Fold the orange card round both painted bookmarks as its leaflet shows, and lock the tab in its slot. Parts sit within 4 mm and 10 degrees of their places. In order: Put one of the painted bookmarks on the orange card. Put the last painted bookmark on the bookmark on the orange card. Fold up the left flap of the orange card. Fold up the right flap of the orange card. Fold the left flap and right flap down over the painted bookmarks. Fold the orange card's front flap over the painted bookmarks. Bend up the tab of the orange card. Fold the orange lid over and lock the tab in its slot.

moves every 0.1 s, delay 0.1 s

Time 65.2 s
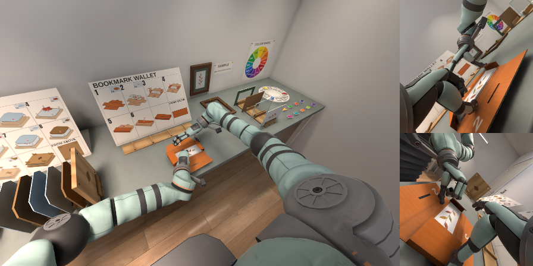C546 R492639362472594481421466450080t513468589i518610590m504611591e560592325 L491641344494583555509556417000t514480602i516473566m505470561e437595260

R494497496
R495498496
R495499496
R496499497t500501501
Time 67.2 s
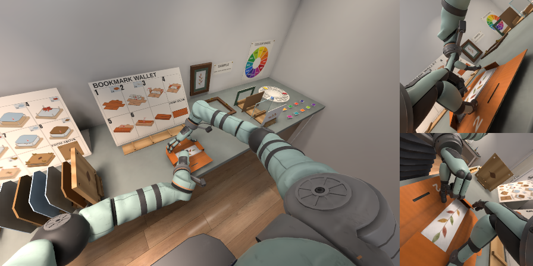C546 R488642359504600497416502446080t513469589i518610590m504611591e557589328 L491641344494583555510556417000t514480602i516473566m505470561e437595260

R499502500502500495500
R499501500502500496500
R500501499
R500500499
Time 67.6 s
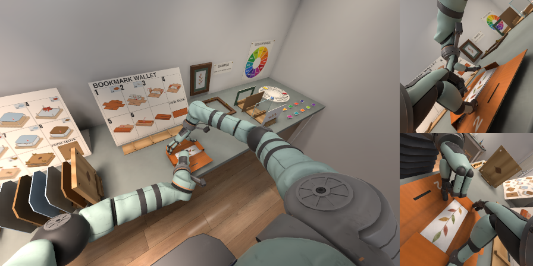C546 R488643359510600499416508446080t513469589i518611589m504611591e556588328 L491641344494583555510556417000t514480602i516473566m505470561e437595260

hold
hold
R498499498
R497500497
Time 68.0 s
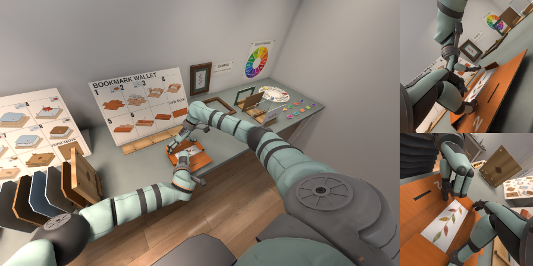C546 R488643359510600499416508446080t513469589i518611589m504611591e556588328 L491641344494583555509556417000t514480602i516473566m505470561e437595260

R496500497
R496500497501500499500i500499501
R496500497
R497500497500500498500i500498501
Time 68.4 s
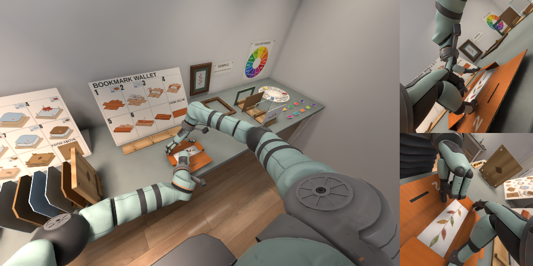C546 R486644358510599500416508446080t513469589i518611589m504611591e555588328 L491641344494583555509556417000t514480602i516473566m505470561e437595260

hold
hold
hold
R500500499
R499500498501500499500
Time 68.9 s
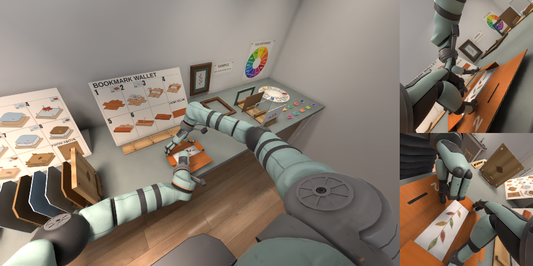C546 R486644357511599499416509446080t513469589i517610589m504611591e555588328 L491641344494583555510556417000t514480602i516473566m505470561e437595260

R500498499500500500500
R502497501499500503500
R505495503498500505500i501499501
R507493504497500507500
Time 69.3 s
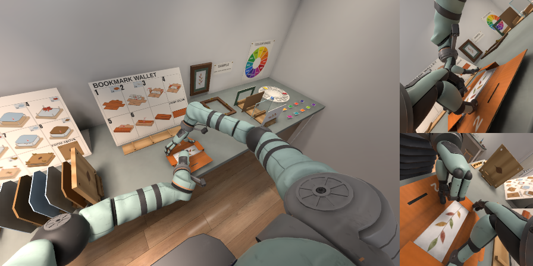C546 R486643357509600498416506446080t513469589i517609590m504611591e557588328 L491641344494583555510556417000t514480602i516473566m505470561e437595260

R509493506497500507500i501500500
R509494506498500505500i500501500
R507496504499500503500i500501499
R505498503499500501500
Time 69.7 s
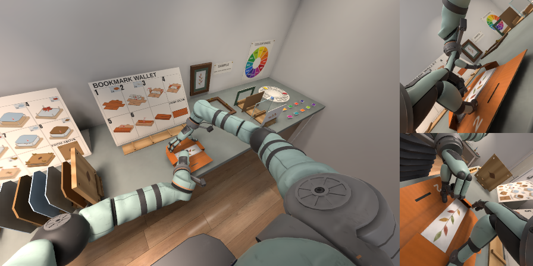C546 R490641360500600495416497446080t513469589i518610590m504611591e559589327 L491641344494583555509556417000t514480602i516473566m505470561e437595260

hold
hold
hold
hold
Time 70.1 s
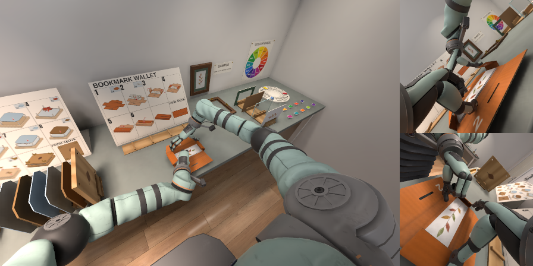C546 R491641361499600494416496446080t513469589i518610589m504611591e559588327 L491641344494583555509556417000t514480602i516473566m505470561e437595260

R504495503497500506500
R508491506495500512500
R509494507494500513500
R509498506494500512500
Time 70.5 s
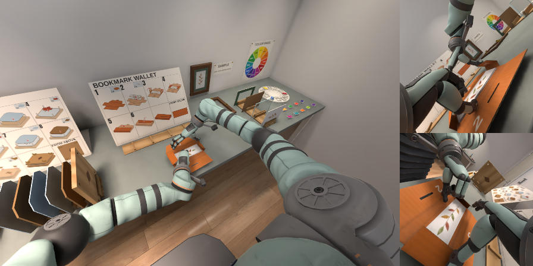C546 R493639362488599489417484447080t513469589i518610589m504611591e561589327 L491641344494583555510556417000t514480602i516473566m505470561e437595260

R506500503495500510500
R503500501497500507500
hold
R500499499499500501500
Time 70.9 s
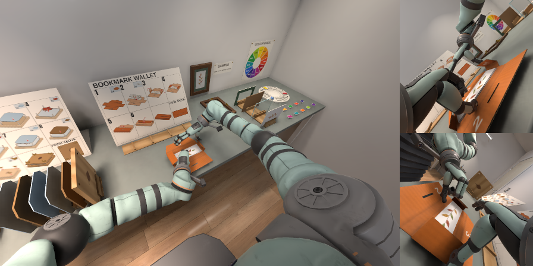C546 R494639364475595482420470448080t513469589i518610589m504611591e560591326 L491641344494583555509556417000t514480602i516473566m505470561e437595260

hold
hold
R499502499
R498505499
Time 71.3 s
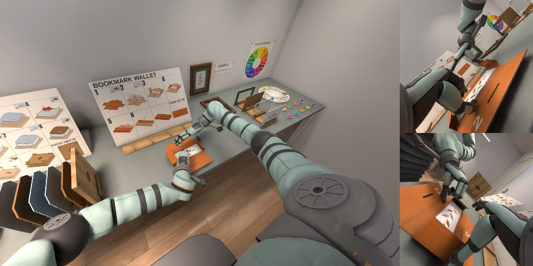C546 R494639363475595482420469449080t513469589i518610589m504611591e559591326 L491641344494583555510556417000t514480602i516473566m505470561e437595260

R497503498500500501500
R495499497499500503500
R495496496
R495496496
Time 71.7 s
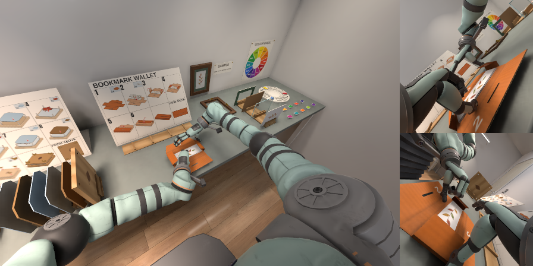C546 R493640363472594481421466449080t513469589i518610589m504611591e559592325 L491641344494583555510556417000t514480602i516473566m505470561e437595260

R495496496
R495497495
R495497496t500500499
R495498496
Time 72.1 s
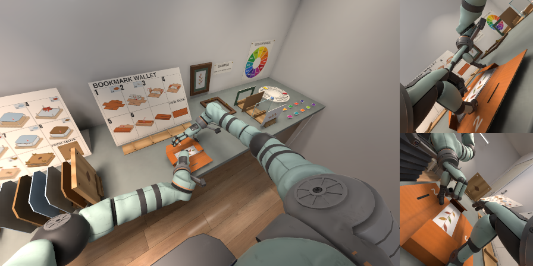C546 R491639361472594481421466449080t513469589i518610589m504611591e559593325 L491641344494583555509556417000t514479602i516473566m505470561e437595260

R496499497
R497500497
Rt501500500
hold
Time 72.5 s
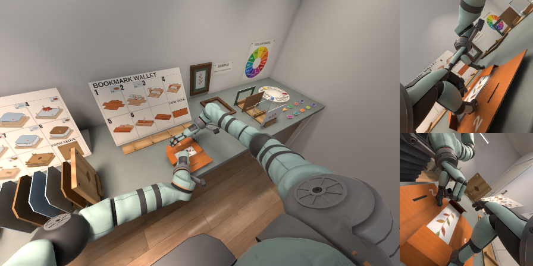C546 R489639360472594481421466449080t513469588i518610589m504611591e559593325 L491641344494583555509556417000t514479602i516473566m505470561e437595260

R499499499t501500501
Rt501500501
hold
hold
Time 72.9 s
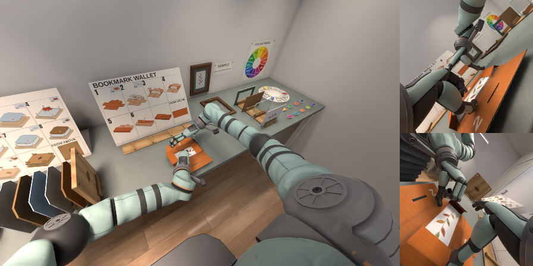C546 R489639360472594481421466449080t513469589i518610589m504611591e559593325 L491641344494583555509556417000t514479602i516473566m505470561e437595260

R499499499501500497500t500500501
R499499499503500493500e502493504
R498499499504500492500
R497501498504500492500t498501500
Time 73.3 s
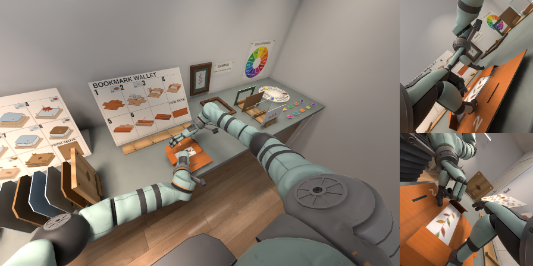C546 R489639360479596484419473448080t514468590i518610589m504611591e560591326 L491641344494583555509556417000t514479602i516473566m505470561e437595260

R496503497504500493500
R495504496504500494500t498501499
R495504496503500494500t500500499
R495504496502500495500
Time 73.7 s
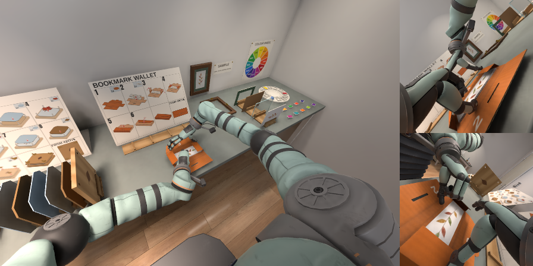C546 R488641359489599490417485447080t512469589i518610589m504611591e559590326 L491641344494583555509556417000t514479602i516473566m505470561e437595260

R496504497502500496500
R497503498502500496500t501500500
R499502499501500496500
R500502499501500496500t502500500
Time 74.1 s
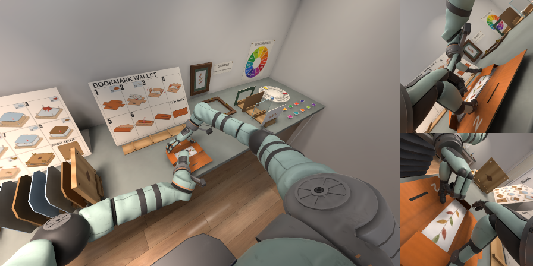C546 R487643358496600492416492446080t512469588i518610589m504611591e557590327 L491641344494583555510556417000t514479602i516473566m505470561e437595260

R500502499502500497500t502500501
R500502500502500497500
R501501500
R501501500501500498500t500500501
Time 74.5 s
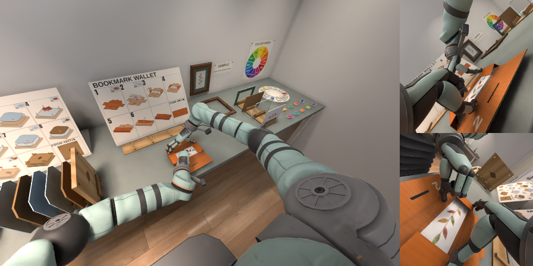C546 R487644358501600495416498446080t514469589i518610589m504611591e557589327 L491641344494583555510556417000t514479602i516473566m505470561e437595260

Rt499500500i499500501
hold
hold
R500500500
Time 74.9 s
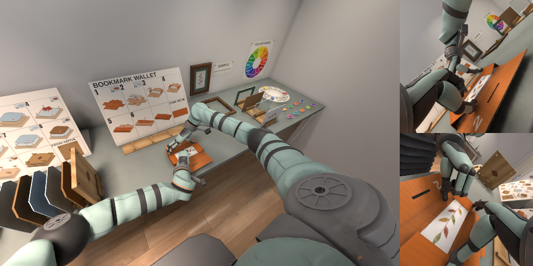C546 R487644359502600496416499446080t513469589i518611590m504611591e557589327 L491641344494583555510556417000t514479602i516473566m505470561e437595260

R501500500
R501500500
R501500501t499500500
R501501500499500501500
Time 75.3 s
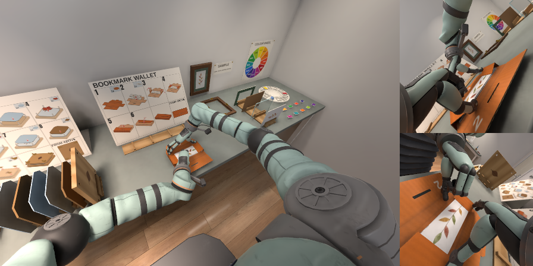C546 R488645359502600496416499446080t513469589i518611590m504611591e557589327 L491641344494583555510556418000t514479602i516473566m505470561e437595260

Ri500498500
R500502500499500502500
Ri500499500
hold
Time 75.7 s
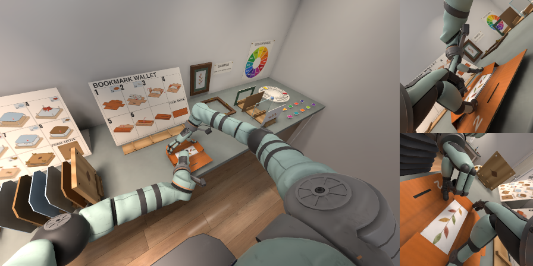C546 R488645359501600495416498446080t514468588i518609590m504611591e557590327 L491641344494583555510556418000t514479602i516473566m505470561e437595260

Rt498501501
hold
Ri500501500
hold
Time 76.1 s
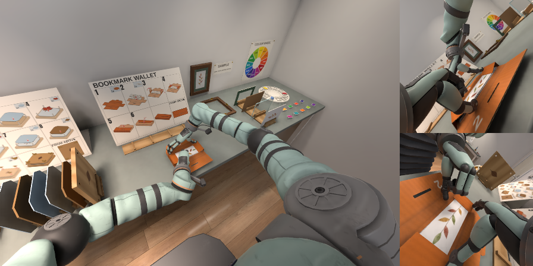C546 R488645359501600495416498446080t513468588i518610590m504611591e557590327 L491641344494583555510556418000t514479602i516473566m505470561e437595260

hold
R499502499t498501501
R499502498
R498501498
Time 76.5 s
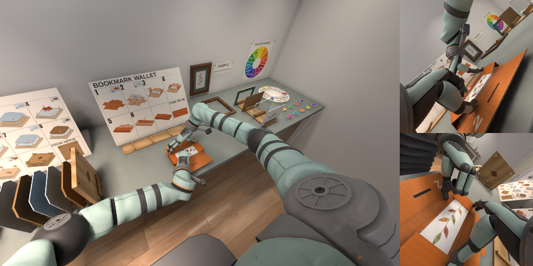C546 R487645359501600495416498446080t513468588i518611589m504611591e557590327 L491641344494583555510556418000t514479602i516473566m505470561e437595260

Ri500499501
Rt498502502
R499502498
hold
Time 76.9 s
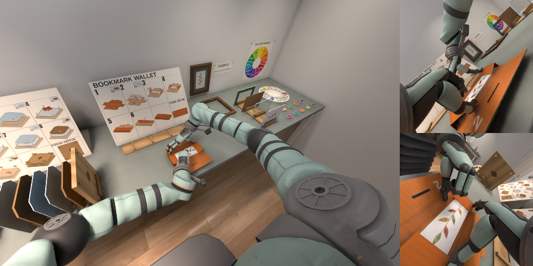C546 R487645359501600495416498446080t513469588i518610590m504611591e557590327 L491641344494583555510556418000t514479602i516473566m505470561e437595260

Rt497502502
hold
hold
L499498500
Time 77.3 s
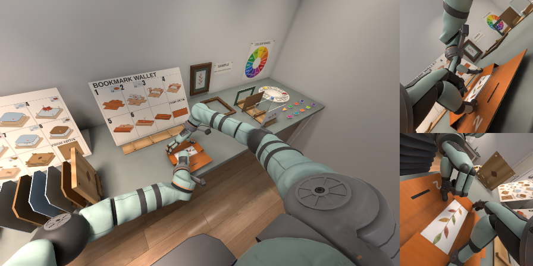C546 R487645359501600495416498446080t513469589i518610590m504611591e557590327 L491641344494583555510556418000t514479602i516473566m505470561e437595260

R500502500 L501493499501500501500
L507485493503503501500
Ri500499500 L513481486506506500500t500502500
L523485477508510500500e494502497
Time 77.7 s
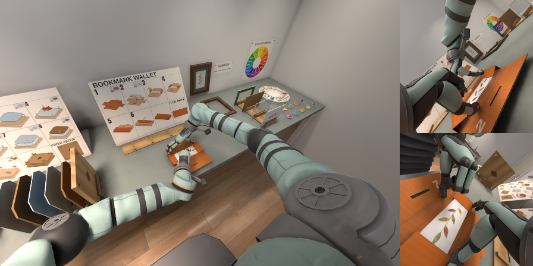C546 R487645358501600495416498446080t513469589i518610590m504611591e557590327 L493637342495581558507558419002t514486604i516473566m505470561e435595259

L531492471510512500500e500505496
L528500473509510500500e504508495
L521507480506508500500e505512492
L512509489503505499500e505513491
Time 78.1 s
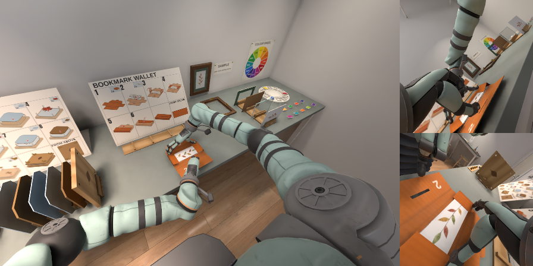C546 R487645358501600495416498446080t513469589i518610590m504611591e557590327 L505635332504573568495568427002t514486604i516473566m505470561e436599256

L504508496e504510493
L500504499501500500500
Ri499500500
hold
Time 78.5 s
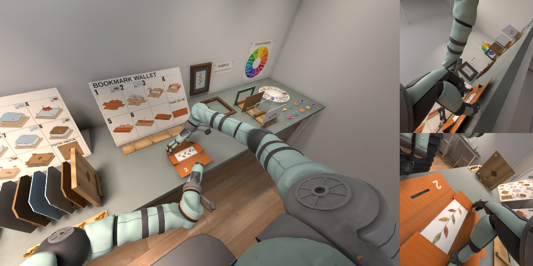C546 R487645358501600495416498446080t513469589i518610590m504611591e557590327 L507638330507572570493570429001t514486604i516473566m505470561e437601254

hold
Rt496502502
L499500500
L497502502
R501502500499499501500 L495503504e499503497
Ri500501500 L492500509e498504497
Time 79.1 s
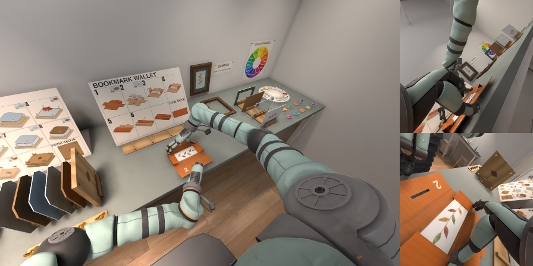C546 R487645359501600495416498446080t513469589i517610589m504611591e556590327 L506639331507572569493570429001t514486604i516473566m505470561e437602254

R500502499 L490496512
L491489511
Ri501499501 L493483508
L491481507
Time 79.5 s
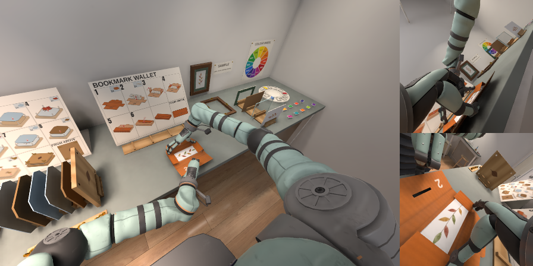C546 R487645359501600495416499446080t513469589i517611589m504611591e557589327 L503636335507572569493570429002t514486604i516473566m505470561e434600255

L489482507
R500503499499500501500 L487483508
L486485509t499500500e489487506
Ri501498501 L485489511
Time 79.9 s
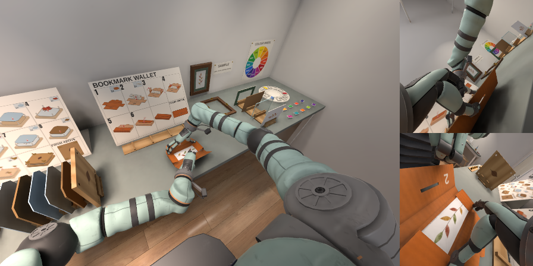C546 R487645359502600495416499447080t511469589i518611589m504611591e556589327 L498629339507572569493570429002t515486604i516473566m505470561e429596257

Rt499501502 L484492513
L483495514
Ri501497502 L483498513
R501503499t499501501 L486501511t498500500
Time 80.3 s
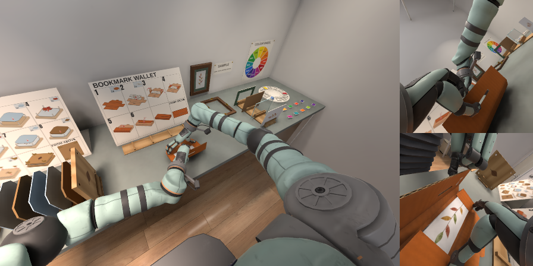C546 R487645359502600495416499446080t512469589i518611589m504611591e556589327 L491626345507572569493570429003t515487604i516473566m505470561e426592258

L490503508
L494502504e499496502
Rt498501501 Lt499500500
Ri500498502
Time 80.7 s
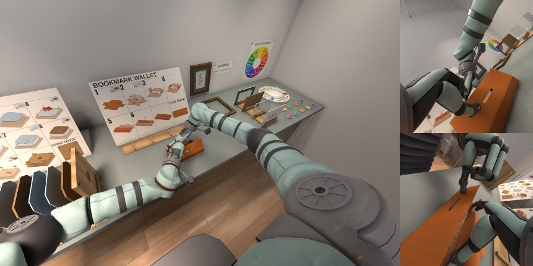C546 R487645359502600495416499446080t513469589i518610589m504611591e556589327 L488627348507572570493570429003t515487604i516473566m505470561e425591258

Lt499500500
hold
Ri499498501 L499501502497499500500
L497503504492498501500
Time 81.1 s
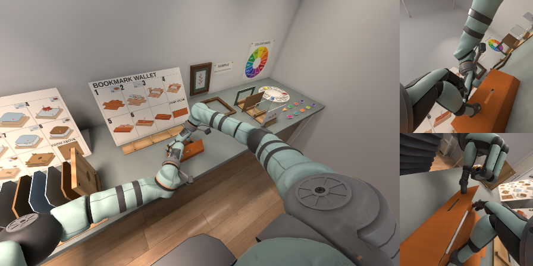C546 R487645359502600495416499446080t513469589i519610590m504611591e556590327 L488628348506572569493569428003t515488604i516473566m505470561e425591259

L498506504490498501500t499500500
L499510502492498501500
L501512499495498501500
Rt497501500i499499501 L501513497
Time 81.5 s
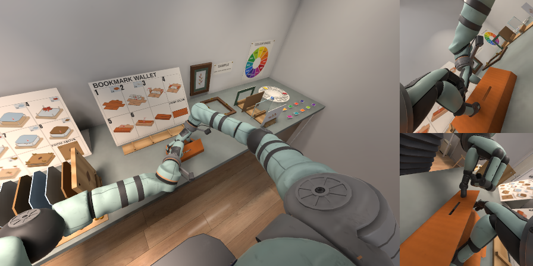C546 R487645359502600495416499446080t513469589i518609590m504611591e556590327 L487632349504580560495560420002t514486603i516473566m505470561e428590260

L501511497
L501507498
L500505499
Ri500499501
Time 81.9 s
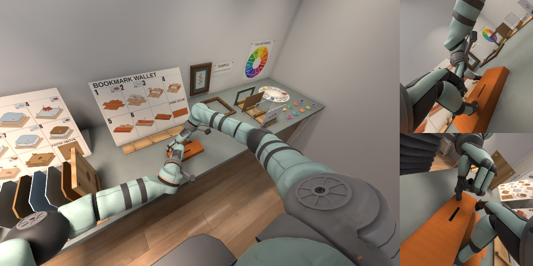C546 R487645359501600495416499446080t513469588i517610590m504611591e556590327 L487635348503581559495559419000t513481603i516473566m505470561e429592260

Rt498501501
Ri501499501
Rt498501502
R500500500
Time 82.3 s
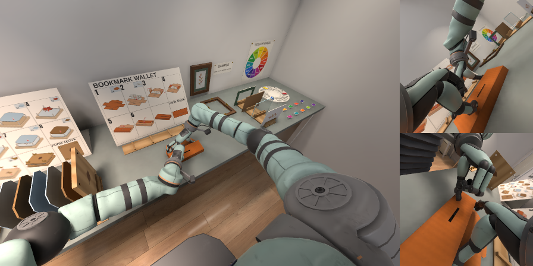C546 R487645359501600495416498446080t513469588i517610590m504611591e556590327 L487635348503581559495559419000t513481603i516473566m505470561e429592260

R499497501 L500502500
R499491502500501500500 L500503500
R498482505502504499500i501500500
R498475508503508498500t500500499i500501499 L501501499
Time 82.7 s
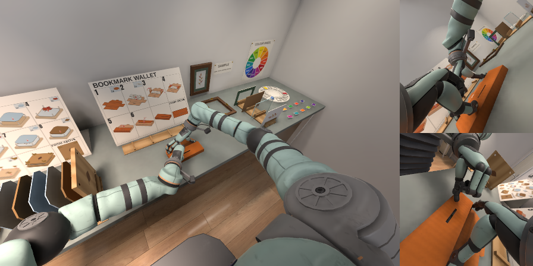C546 R487642359502600495415500448080t511469590i518609591m504611591e557588328 L487636348503581559495559419000t513481603i516473566m505470561e429592259

R500472510504512497500t501499499 L501502499
R501476511504514496500 L501503499
R500487512503516496500t501500500
R499496512502517496500t501500500 L500504500
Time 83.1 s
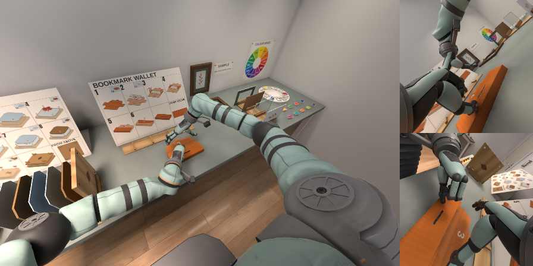C546 R487632365507600500407507465080t512469589i518610590m504611591e560582330 L487636348503581559495559419000t513480602i516473566m505470561e429592259

R499499510502517496500 L500505500e502499502
R499499508503515496500 Le502499502
R499499506502511497500
R499499503501506499500
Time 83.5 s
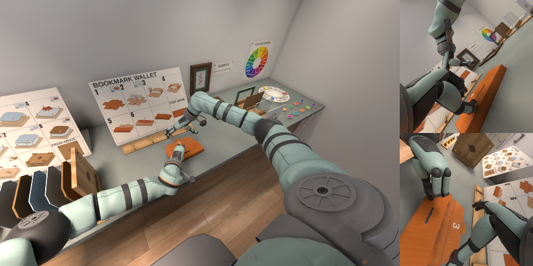C546 R487632369513599501402514488080t513469589i518610590m504611591e561581331 L487637348503581559495559419000t513478602i516473566m505470561e429591260

hold
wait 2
R500499500i500499501m500499500
Rt500504504i498495505m499491504
Rt501510509i497488510m499453503
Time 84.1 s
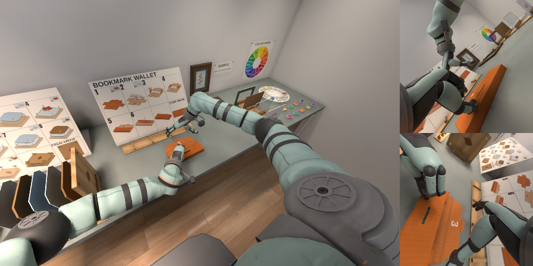C546 R487632370514599501401514492080t513469589i518610590m504610591e561581331 L487637348503581559495559419000t513478602i516473566m505470561e429591260

Rt502516512i496482512m501433484
Rt502516510i497484509m502441471
Rt502512506i498489505m503469468
Rt498507503m501490482
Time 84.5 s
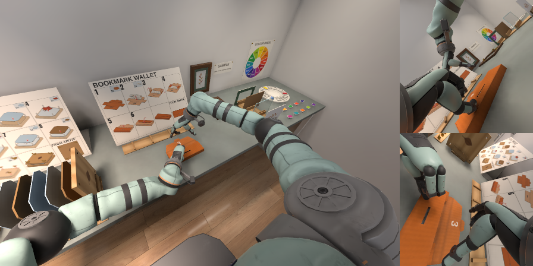C546 R486632370514599501401514491070t515485601i514592602m505542575e561581331 L487637348503581559495559419000t513478602i516473566m505470561e429591260

Rt498503501
hold
R500499500500501500500t499508502i499493502
R498503504500503500500t500511499i500486495 L501504500
